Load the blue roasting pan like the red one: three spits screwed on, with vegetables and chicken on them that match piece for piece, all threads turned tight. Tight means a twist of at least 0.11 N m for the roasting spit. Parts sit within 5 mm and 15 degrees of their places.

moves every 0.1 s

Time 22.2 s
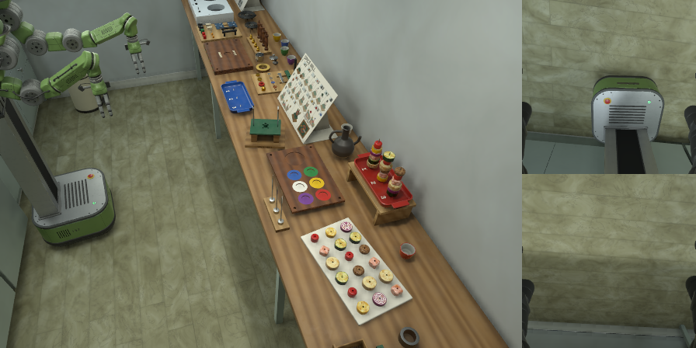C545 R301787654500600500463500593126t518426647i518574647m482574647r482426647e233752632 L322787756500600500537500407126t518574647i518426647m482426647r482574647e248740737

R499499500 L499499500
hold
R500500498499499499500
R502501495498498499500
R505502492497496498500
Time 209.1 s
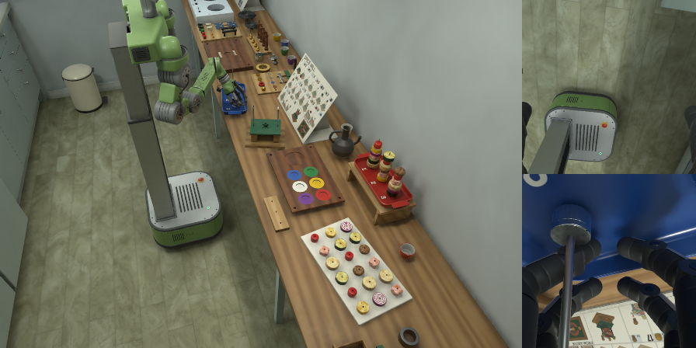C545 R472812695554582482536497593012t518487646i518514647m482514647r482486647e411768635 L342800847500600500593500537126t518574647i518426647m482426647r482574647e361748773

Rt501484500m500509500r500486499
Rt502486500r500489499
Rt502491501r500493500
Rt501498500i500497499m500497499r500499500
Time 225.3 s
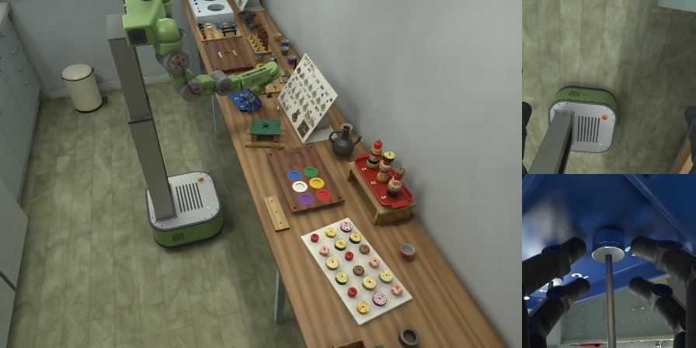C545 R478812702445582516469498405033t519476647i518524647m482524647r482475647e449751649 L342782847500600500593500537126t518574647i518426647m482426647r482574647e361729772

Rt500503500i500497500m500497500r500503500
Rt500508500i500492500m500492500r500509500
R499499499t500504500i500497500m500497500r500503500
Rt500505499i500493498m500493498r500507498
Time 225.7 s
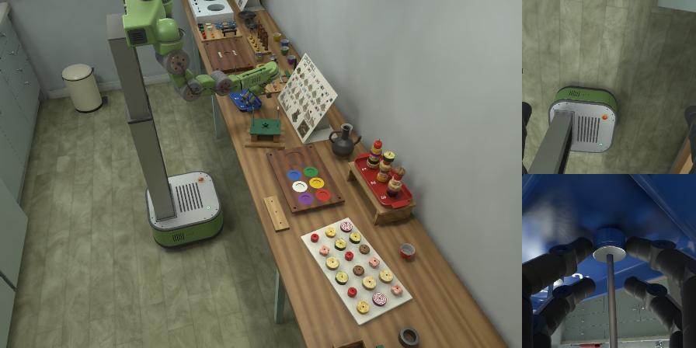C545 R478813703445582516469498405024t519481647i518520647m482520647r482480647e449752649 L342782847500600500593500537126t518574647i518426647m482426647r482574647e361729772

Rt500508497i500487496m500488496r500512496
Rt500511496i500483494m500484494r500516494
hold
Rt500511496i500483494m500492497r500508497
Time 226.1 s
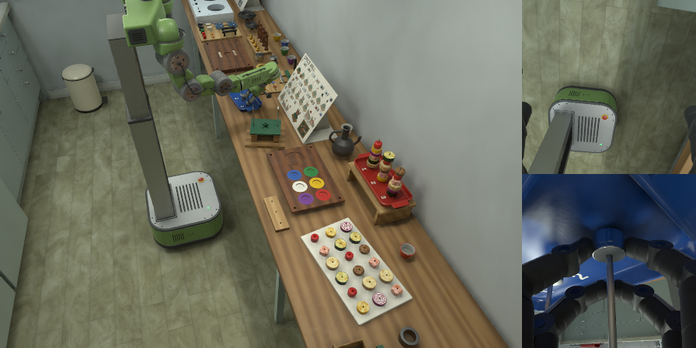C545 R478813703445582516469498405019t519483646i518518646m482507642r482493642e449752649 L342782847500600500593500537126t518574647i518426647m482426647r482574647e361729772

hold
hold
R500499499501509500500
R500499499500520500500
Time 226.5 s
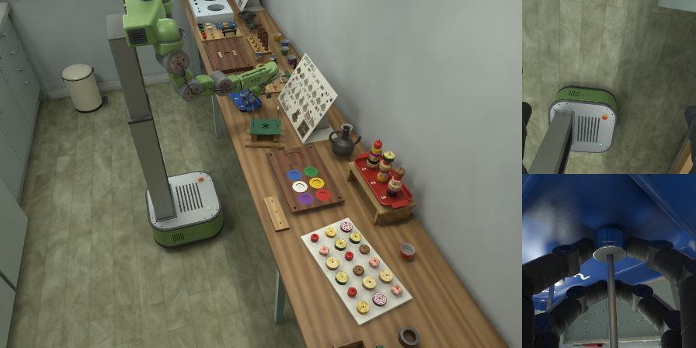C545 R478813703446582519464498407019t519484646i518518646m482506642r482494642e448753647 L342782847500600500593500537126t518574647i518426647m482426647r482574647e361729772

R500499500500532500500
R500499500500541500500
R501499500501544500500
R501499500501545500500
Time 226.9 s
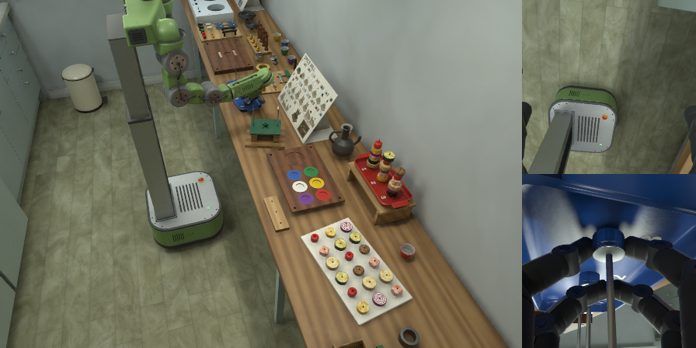C545 R479813704464582545420498440019t519483646i518518646m482506642r482494642e435760636 L342782847500600500593500537126t518574647i518426647m482426647r482574647e361729772

R501499499500545500500
R501499499500545500500
R501499499500545500500
R501499499500545500500
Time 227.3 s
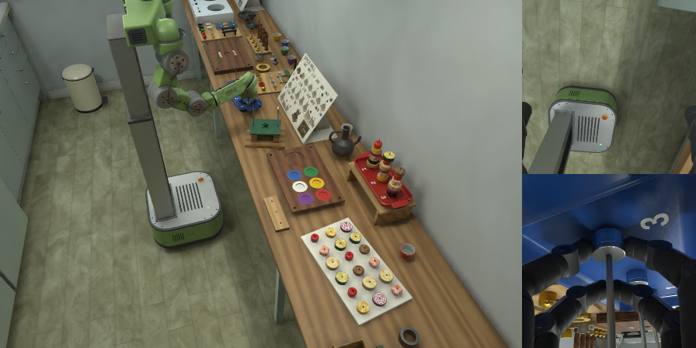C545 R481813705501582557400498504019t519483646i518517646m482506642r482494642e416766626 L342782847500600500593500537126t518574647i518426647m482426647r482574647e361729772

R501499498500545500500
R501499498500545499500
R501499498500545499500
R500499498500545500500
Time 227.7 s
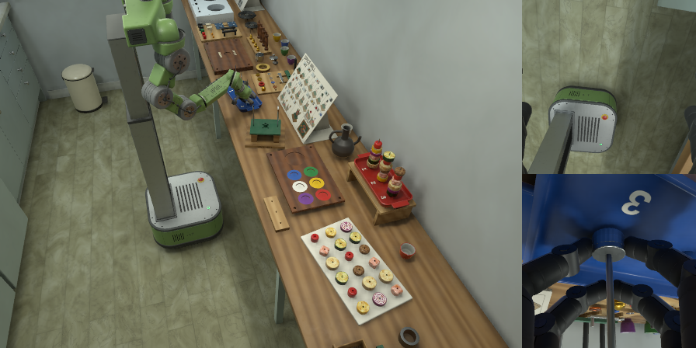C545 R483813704536582544424498565019t519483646i518517646m482506642r482494642e407766620 L342782847500600500593500537126t518574647i518426647m482426647r482574647e361729772

R500499498500545500500
R500499498500544500500
R500499498500536499500
R500499498500526500500
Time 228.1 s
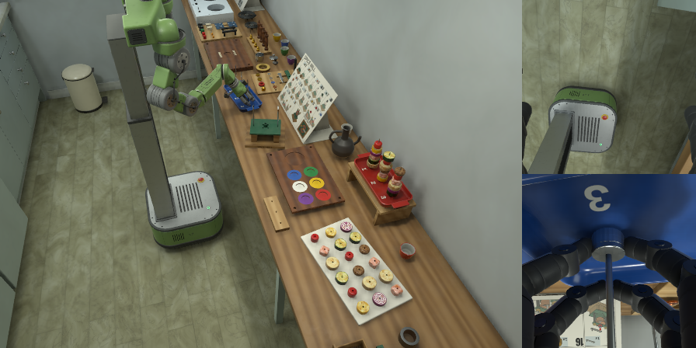C545 R484813702556582515476498597019t519483646i518517646m482506642r482494642e410765626 L342782847500600500593500537126t518574647i518426647m482426647r482574647e361729772

R499498499500514500500
hold
hold
hold
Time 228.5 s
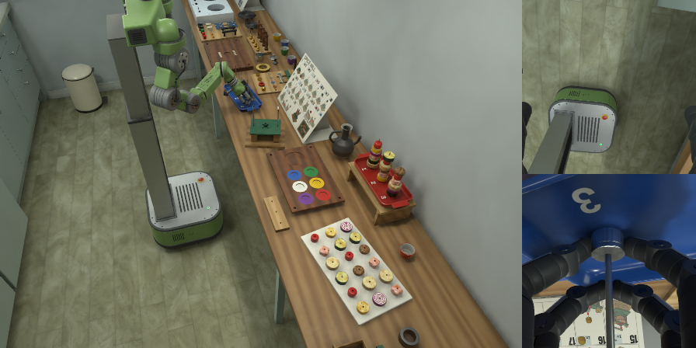C545 R484813702557582508488499599019t519482646i518517646m482506642r482494642e411764629 L342782847500600500593500537126t518574647i518426647m482426647r482574647e361729772

Rt500506498i500492497m500498499r500502499
Rt500499500i500499500m500499500r500501500
Ri500501500m500501500r500499500
Rt500499500i500502500m500502500r500498500
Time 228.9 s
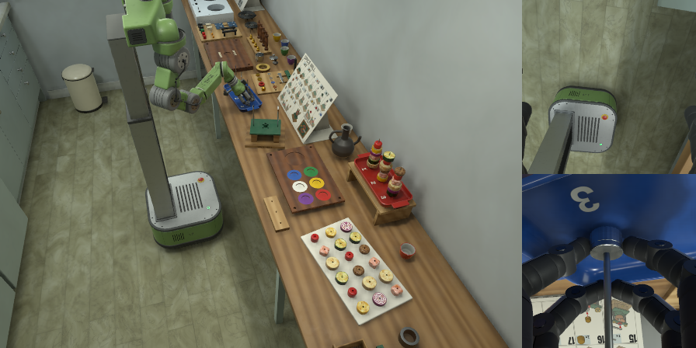C545 R484812702557582508488498599022t519480647i518518647m482507643r482493643e411764629 L342782847500600500593500537126t518574647i518426647m482426647r482574647e361729772

R500500498t500499500i500502500m500502500r500498500
Rt500498500i500503500m500503500r500497500
Rt500496499i500504500m500510502r500490502
Rt500497500m500512503r500488503
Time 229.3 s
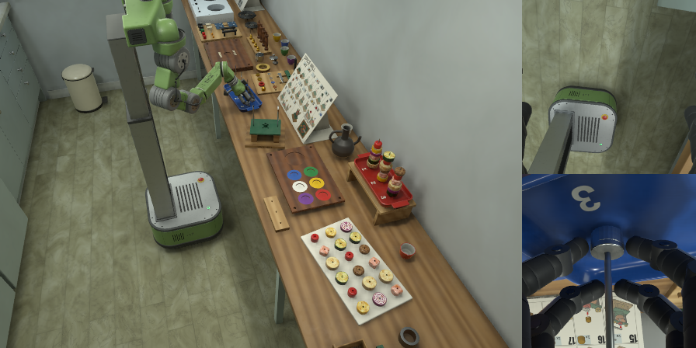C545 R484812702557582508488498599029t519477647i518522647m482514644r482486644e411764629 L342782847500600500593500537126t518574647i518426647m482426647r482574647e361729772

Rt500499500m500510503r500489503
Rm500507502
R499500499500496500500i500501500r500496501
R499500499500488500500
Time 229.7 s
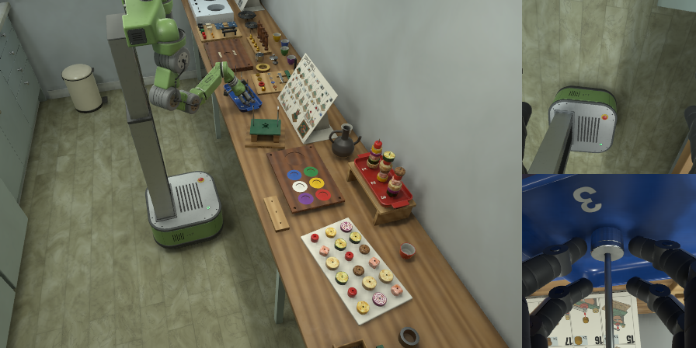C545 R484813702557582511483499599031t519476647i518523647m482522646r482478646e411764629 L342782847500600500593500537126t518574647i518426647m482426647r482574647e361729772

R499499500500477501500
R500499500500467501500
R499499500501461500500
R499500500501460499500
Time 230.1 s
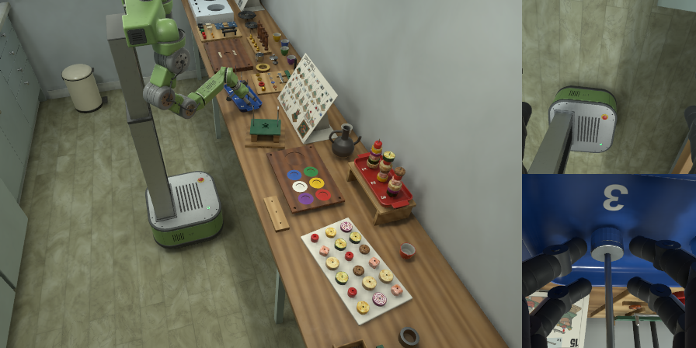C545 R483813703544582537438498579032t519476647i518523647m482523646r482477646e407765621 L342782847500600500593500537126t518574647i518426647m482426647r482574647e361729772

R499500500500460499500
R499499500500459500500
R498499500500459500500
R498499500500459500500
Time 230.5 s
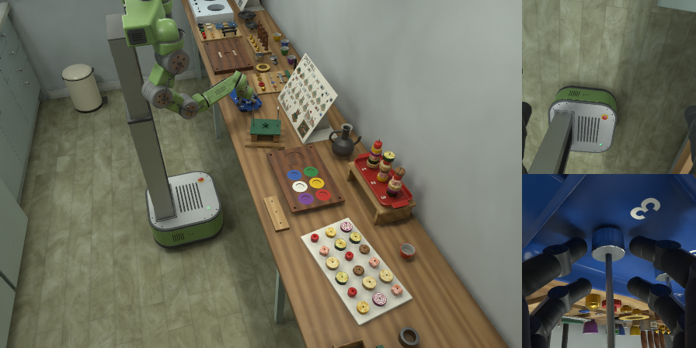C545 R481813704516582555405498530032t519476647i518524647m482523646r482477646e410766622 L341782847500600500593500537126t518574647i518426647m482426647r482574647e361729772

R498500500500459500500
R498499500500459500500
R498499499500459500500
R498499499500459500500
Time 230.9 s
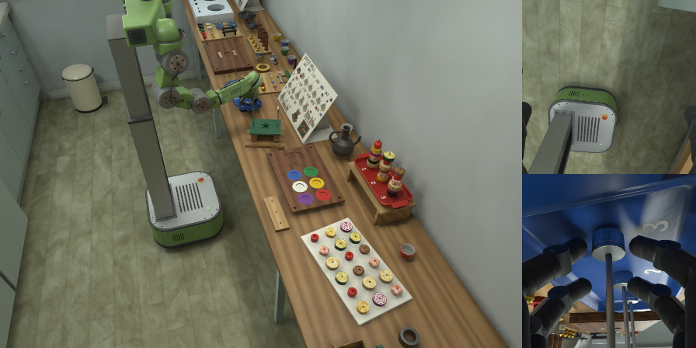C545 R480813704481582554405499469032t519476647i518524647m482523646r482477646e423764630 L342782847500600500593500537126t518574647i518426647m482426647r482574647e361729772

R498499498500460500500
R498499498500460500500
R498499498500460500500
R498499498500460500500
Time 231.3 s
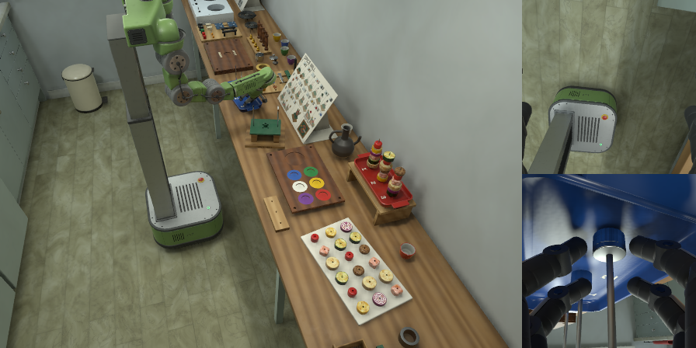C545 R478813704454582534440499420032t519476647i518524647m482523646r482477646e440757640 L342782847500600500593500537126t518574647i518426647m482426647r482574647e361729772

R498499497499464500500
R499499498499472500500
R499499498500483499500t500506500i500494500m500495500r500505500
Rt500511500i500489500m500490500r500510500
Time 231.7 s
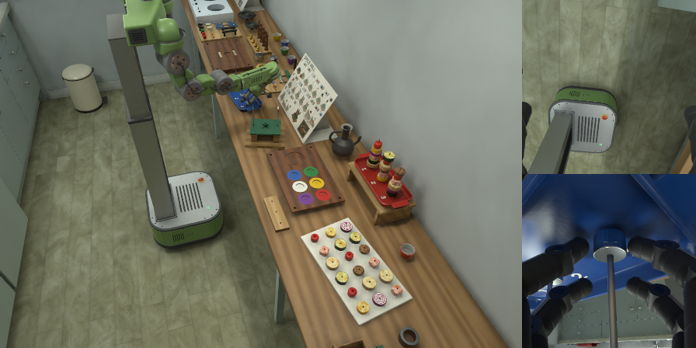C545 R478813703445582515472498404025t519480647i518521647m482521646r482479646e450751649 L342782847500600500593500537126t518574647i518426647m482426647r482574647e361729772

R499499498500499500500t500504499i500495499m500496499r500505499
Rt500506497i500490496m500491497r500509497
R499499499t500510495i500484493m500487494r500513494
Rt500511495
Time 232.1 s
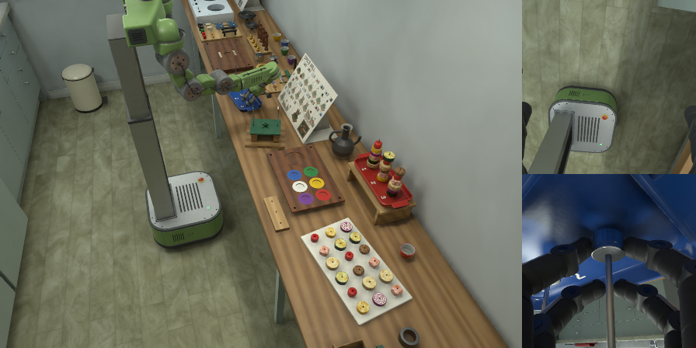C545 R478813702444582515472498404020t519482646i518517646m482510643r482489643e450750649 L342782847500600500593500537126t518574647i518426647m482426647r482574647e361729772

Rt500512496i500484494m500491497r500509497
Rm500495499r500505499
Rm500496499r500504499
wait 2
R500498499500509499500
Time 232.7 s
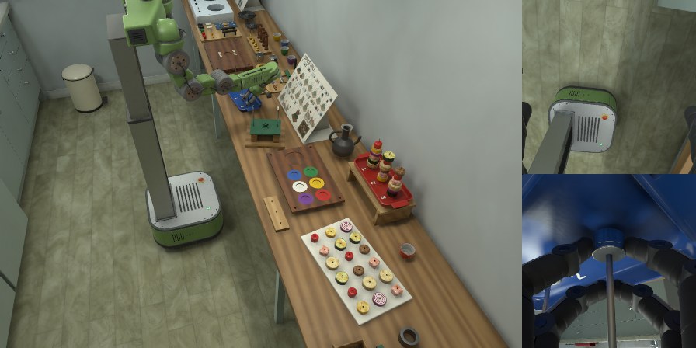C545 R478813703445582516470498405019t519483646i518518646m482506642r482494642e450751649 L342782847500600500593500537126t518574647i518426647m482426647r482574647e361729772

R500498499500520499500
R500499500500531500500
R501499500500540500500
R501498499500544500500
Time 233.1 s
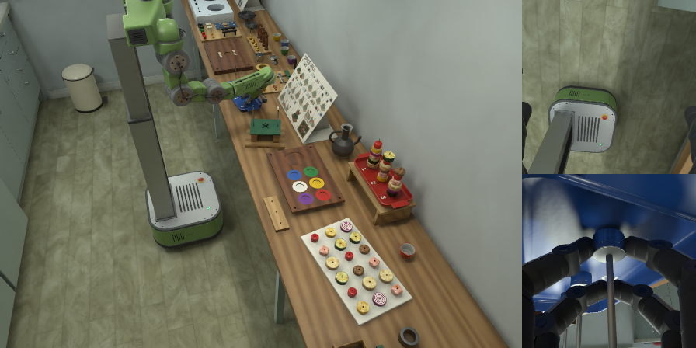C545 R479813704460582540427498431019t519483646i518518646m482506642r482494642e440757640 L342782847500600500593500537126t518574647i518426647m482426647r482574647e361729772

R501498499500545500500
R501499500500544500500
R501499499500544500500
R501499499501545500500
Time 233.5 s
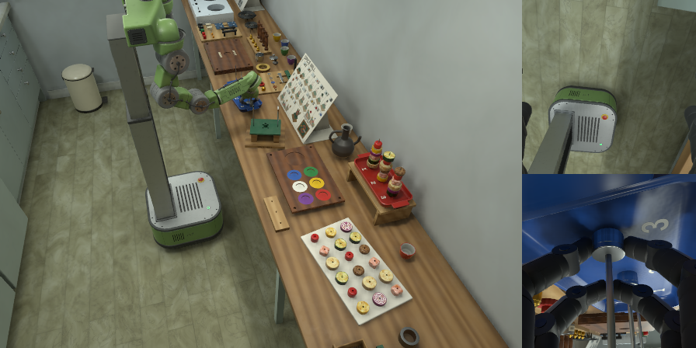C545 R480813705493582556400498491019t519483647i518517646m482506642r482494642e422764629 L342782847500600500593500537126t518574647i518426647m482426647r482574647e361729772

R501499499501545499500
R501499498500544500500
R501499498500544500500
R501499498500545500500
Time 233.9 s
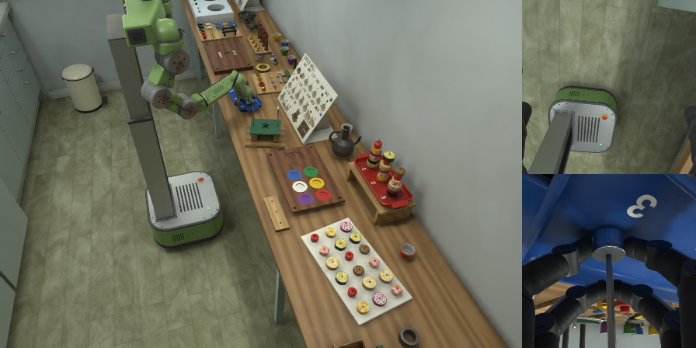C545 R482813704530582548416498555019t519483647i518517646m482506642r482494642e408765621 L342782847500600500593500537126t518574647i518426647m482426647r482574647e361729772

R500499498500545500500
R500499498500544500500
R500499497499543500500
R500498498499536500500
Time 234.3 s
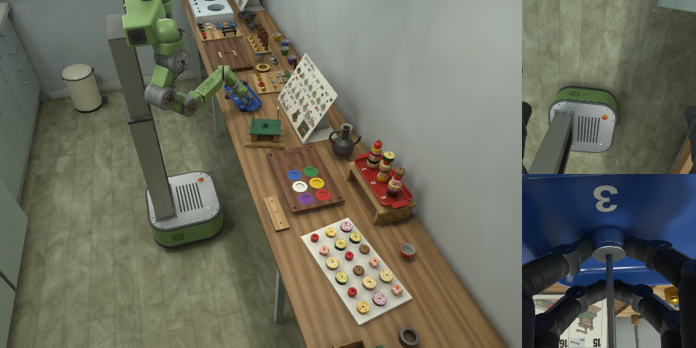C545 R483813703553582521465498594019t519483647i518517646m482506642r482494642e408764623 L342782847500600500593500537126t518574647i518426647m482426647r482574647e361729772

R500498498500526500500
R499498498500514500500
R499498499500505500500
hold
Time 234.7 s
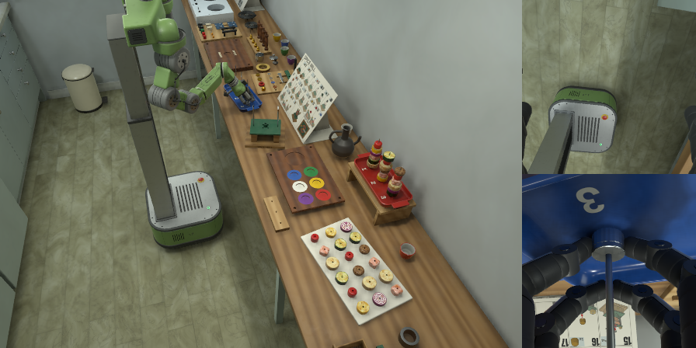C545 R484813702556582511483499599019t519483647i518517646m482506642r482494642e410763628 L342782847500600500593500537126t518574647i518426647m482426647r482574647e361729772

hold
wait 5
Rt500506498i500492497m500498499r500502499
Rt500499500i500499500m500499500r500501500
Ri500501500m500501500r500499500
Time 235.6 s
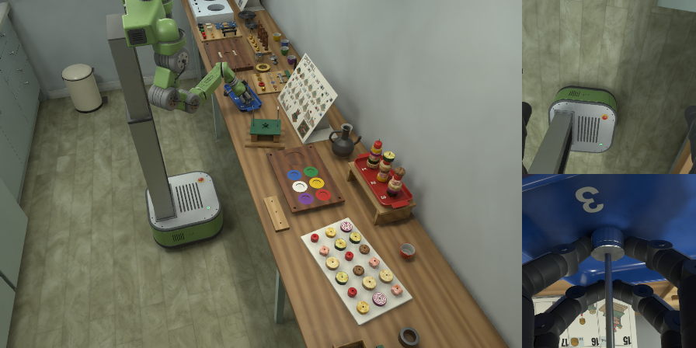C545 R484812702556582511483499599022t519481647i518518647m482507643r482493643e410763628 L342782847500600500593500537126t518574647i518426647m482426647r482574647e361729772

R499498499t500499500i500502500m500502500r500498500
Rt500499500i500502500m500502500r500498500
Rt500498499i500503500m500503500r500497500
Rt500496499i500504500m500510502r500490502
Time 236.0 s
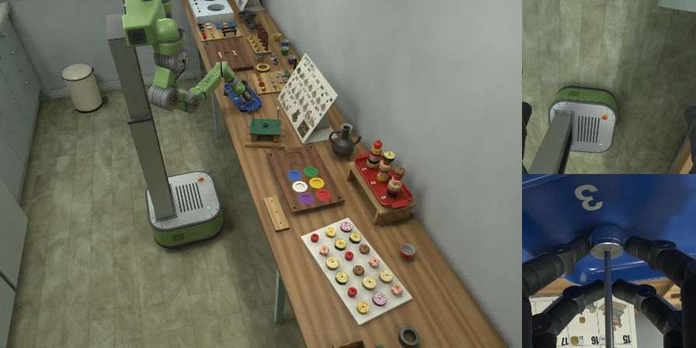C545 R483812702556582511483498599027t519478647i518521647m482510643r482490643e410763628 L342782847500600500593500537126t518574647i518426647m482426647r482574647e361729772

Rm500512503r500488503
Rt500499500m500511503r500490503
Rr500493502
R499500499500495500500m500504501
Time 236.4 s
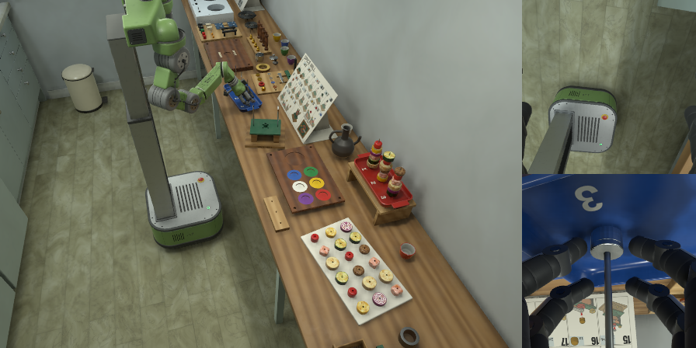C545 R483812702556582511483499599031t519476646i518523647m482521646r482479646e410763628 L342782847500600500593500537126t518574647i518426647m482426647r482574647e361729772

R499500499500486500500
R500500499500475500500
R499500500500464500500
R498499500501458500500
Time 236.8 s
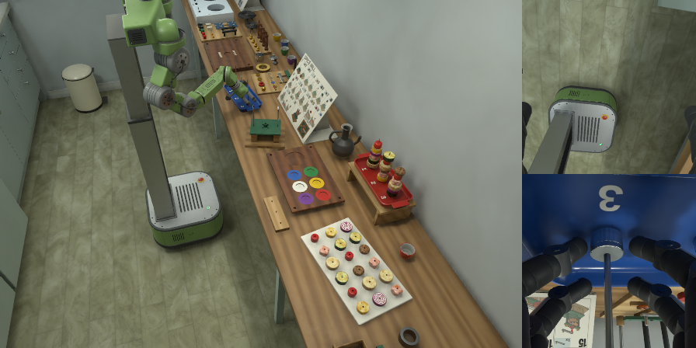C545 R483813703546583533443498582031t519477646i518523647m482523646r482477646e408764622 L342782847500600500593500537126t518574647i518426647m482426647r482574647e361729772

R499499500501456500500
R499499500500455499500
R499499501500455499500
R498500501500455500500
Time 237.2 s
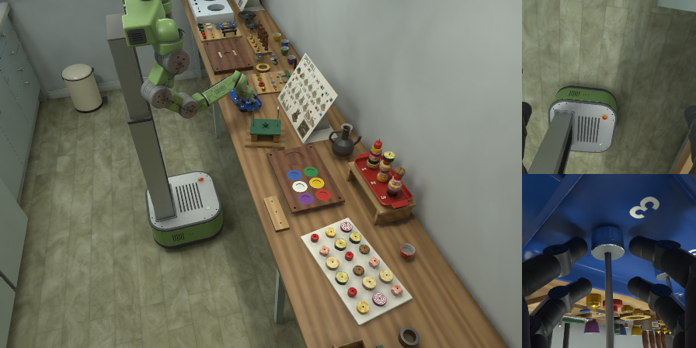C545 R481812704516582555405499530031t519477646i518523647m482523646r482477646e409764622 L341782847500600500593500537126t518574647i518426647m482426647r482574647e361729772

R498500500500455500500
R498499499500455500500
R498498499500455500500
R497499499500455501500
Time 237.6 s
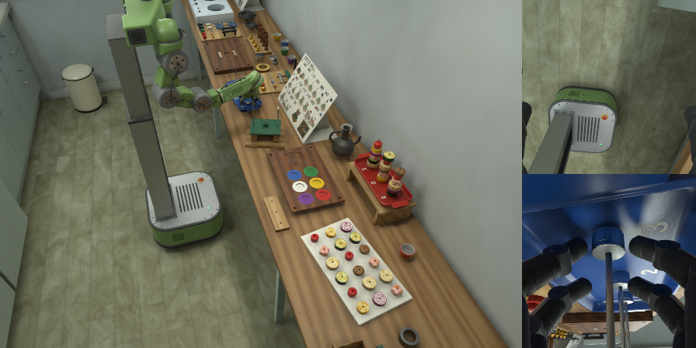C545 R480812704483582554404499472031t519477646i518523647m482523646r482477646e425762630 L342782847500600500593500537126t518574647i518426647m482426647r482574647e361729772

R498499498500456501500
R498499498500456500500
R498499498500455500500
R498498498500460500500
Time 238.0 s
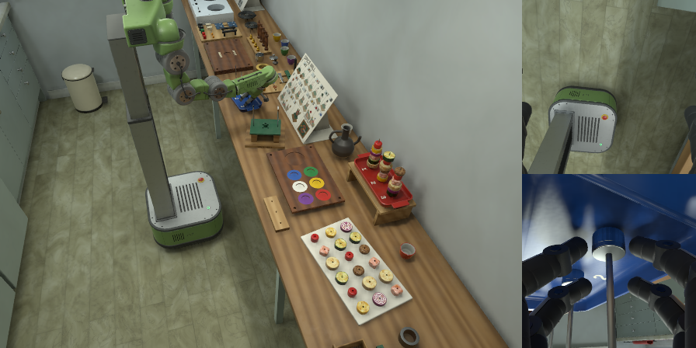C545 R478813703450582528449498414031t519477646i518523647m482523646r482477646e443755642 L342782847500600500593500537126t518574647i518426647m482426647r482574647e361729772

R499498497500470499500
R499499498500481499500t500505500i500494500m500495500r500505500
R499499498t500511500i500489500m500489500r500510500
Rt500503499i500495499m500495499r500505499
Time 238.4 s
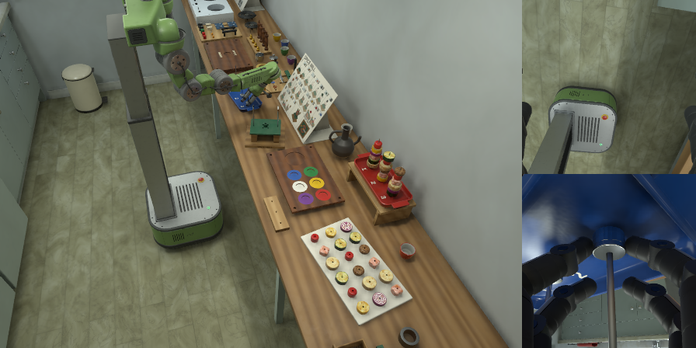C545 R478812703445582516470499405022t519482647i518519648m482517647r482483647e449750649 L342782847500600500593500537126t518574647i518426647m482426647r482574647e361729772

Rt500504498i500490496m500492497r500508497
R499499499500500500500t500509495i500485493m500489494r500512494
Rt500510496m500489495
Rt500512496i500484494m500491497r500509497
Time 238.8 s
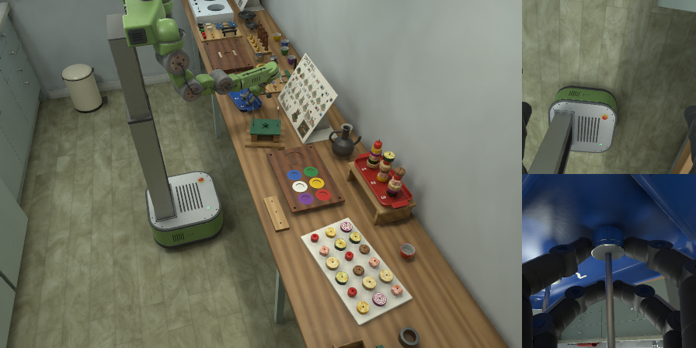C545 R478812703445582516470498404020t519482646i518518646m482507641r482493641e449750649 L342782847500600500593500537126t518574647i518426647m482426647r482574647e361729772

Rm500496499r500504499
hold
hold
R500499499500510500500
R500499500500520500500
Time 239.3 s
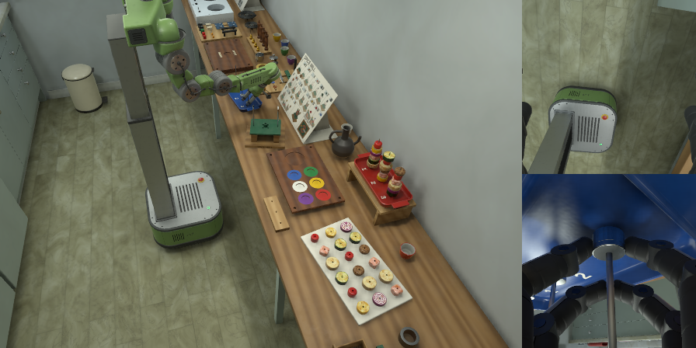C545 R478812703447582521461498408020t519483646i518518646m482507642r482494642e448751648 L342782847500600500593500537126t518574647i518426647m482426647r482574647e361729772

R500499500500531499500
R501499500500540500500
R501499499500544500500
R501499499500544500500
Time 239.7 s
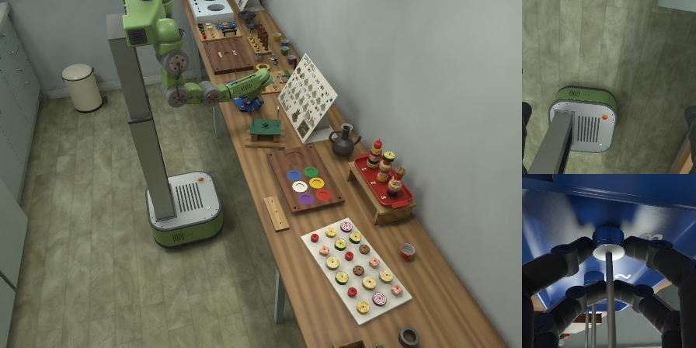C545 R479812704468582547416498445020t519482646i518518646m482507642r482494642e435758636 L342782847500600500593500537126t518574647i518426647m482426647r482574647e361729772

R501499499500544500500
R501500499500544500500
R501500499500544500500
R501499498500545500500
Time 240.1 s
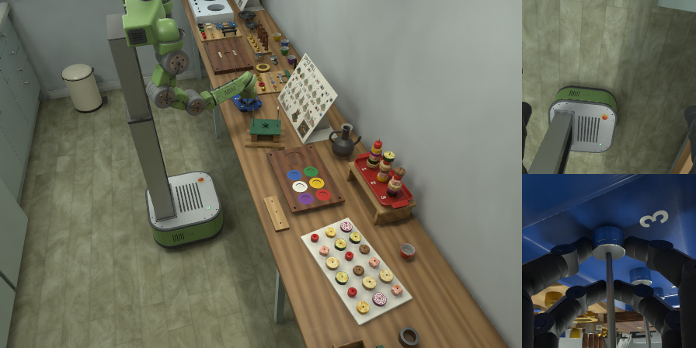C545 R481812705503582557400498509020t519482646i518518646m482507642r482494642e417763626 L342782847500600500593500537126t518574647i518426647m482426647r482574647e361729772

R501499498500545499500
R500500498500544499500
R500500498500544500500
R500500498500544500500
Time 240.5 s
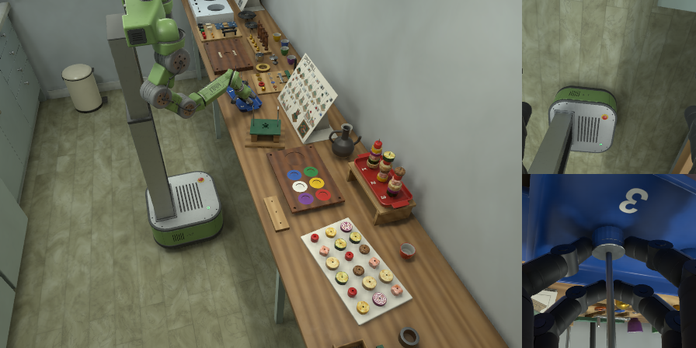C545 R483812704538582542427498569020t519482646i518518646m482507642r482494642e407764620 L342782847500600500593500537126t518574647i518426647m482426647r482574647e361729772

R500500497500545500500
R500500497500543500500
R499499498499535499500
R499499498499526499500
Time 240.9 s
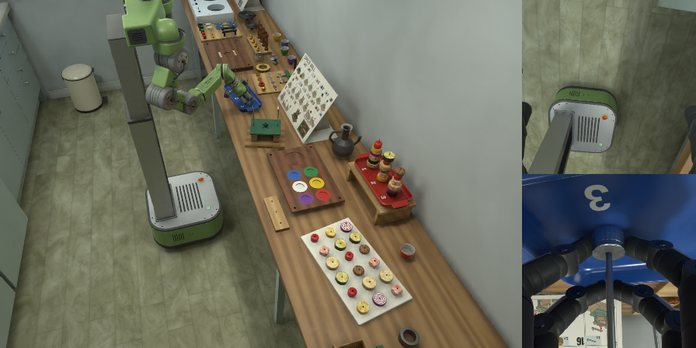C545 R484812702555582518471499596020t519482646i518518646m482507642r482494642e409763625 L342782847500600500593500537126t518574647i518426647m482426647r482574647e361729772

R499499498500514500500
hold
hold
hold
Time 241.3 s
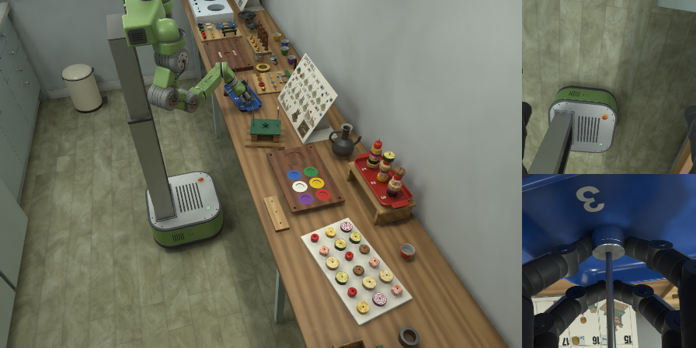C545 R484812702556582511483499599020t519482646i518518646m482507642r482494642e410762628 L342782847500600500593500537126t518574647i518426647m482426647r482574647e361729772

R499499499500501500500
Rt500506498i500492497m500498499r500502499
Rt500501500i500500501m500499500r500501500
Rt500499500i500501500m500501500r500499500
Rt500499500i500501500m500502500r500498500
Rt500498499i500502499m500503500r500497500
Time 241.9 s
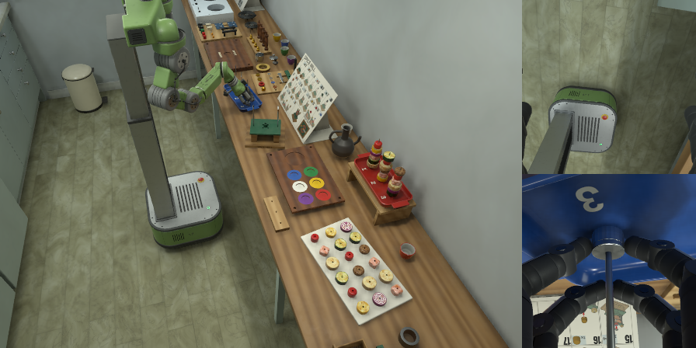C545 R483812702557582510484499599024t519480647i518520647m482508642r482492642e410762628 L342782847500600500593500537126t518574647i518426647m482426647r482574647e361729772

Rt500498499i500503499m500503500r500497500
Rt500496500i500504500m500504501r500496501
Rt500498500i500502500m500507502r500492502
Ri500501500m500509503r500490503
